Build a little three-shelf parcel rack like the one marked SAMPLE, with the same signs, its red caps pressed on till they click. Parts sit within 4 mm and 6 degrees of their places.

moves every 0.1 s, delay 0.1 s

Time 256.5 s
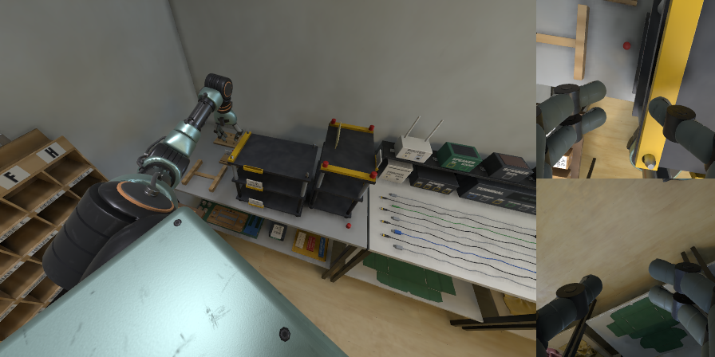C551 R587682216517599498439512578036t500473645i512526647m488526647e535616150 L452629415496599512599506486033t500527645i512477646m488477646e427589335 E540550

L439510491498486503500
L441510491499486503500
L441510491499486503500i500499500m500499500
L440510491498486504500
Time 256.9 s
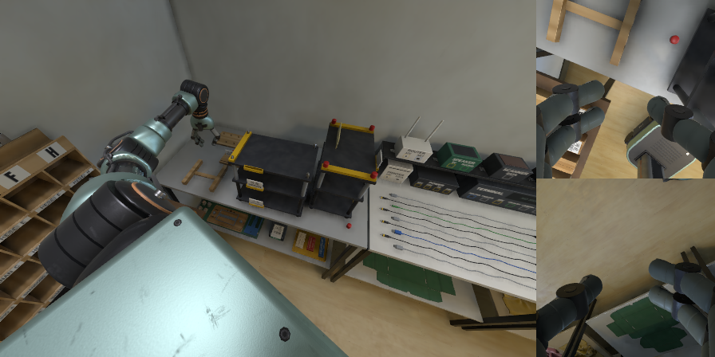C551 R588682216517598498439512578036t500473645i512526647m488526647e535616150 L427634411490599508599510506033t500526646i512475647m488476647e412580330 E540550

L440509491498486504500
L440510491499486503500
L441509492499486503500
L442509492499487504500
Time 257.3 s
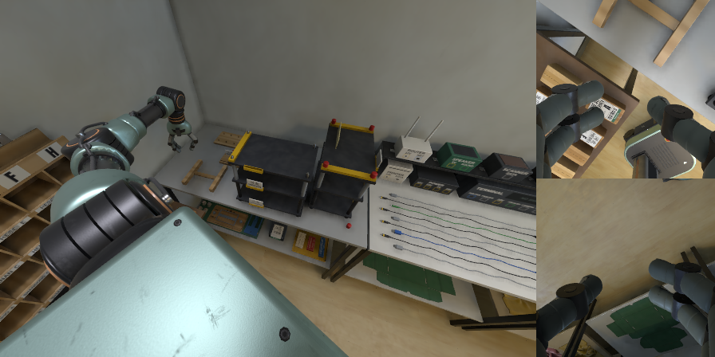C551 R588682216517598498439512578036t500473645i512526647m488526647e535616150 L401639408484599503595515526033t500526646i512475647m488475647e405571328 E540550

L448508493499488503500
L459507493499491503500
L474505495499494502500
L487501497500497502500
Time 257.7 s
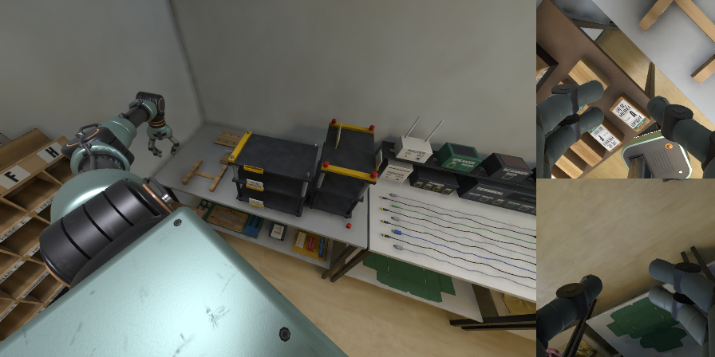C551 R588682216517598498439512578036t500473645i512526647m488526647e536616150 L384642406481598499591518538033t500526646i512475647m488475647e407573328 E540550

hold
hold
hold
hold
